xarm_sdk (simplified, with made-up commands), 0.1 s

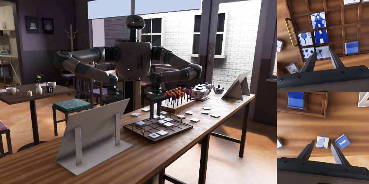R 482 -285 779, 0 0 -100, 33 -95 0, 68. L 543 -5 787, 0 0 -100, 35 -94 0, 51. Base. Camera 1804 -590 1276, -91 33 -23, 34 94 1
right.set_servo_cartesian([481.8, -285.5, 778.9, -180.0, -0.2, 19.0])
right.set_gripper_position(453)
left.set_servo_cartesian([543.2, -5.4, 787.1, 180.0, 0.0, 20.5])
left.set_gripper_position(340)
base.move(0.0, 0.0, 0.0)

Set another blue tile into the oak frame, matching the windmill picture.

right.set_servo_cartesian([482.2, -284.3, 778.9, -180.0, -0.2, 19.0])
left.set_servo_cartesian([543.1, -4.4, 787.3, 180.0, 0.0, 20.4])
left.set_gripper_position(280)
base.move(0.0, -0.1, 0.0)
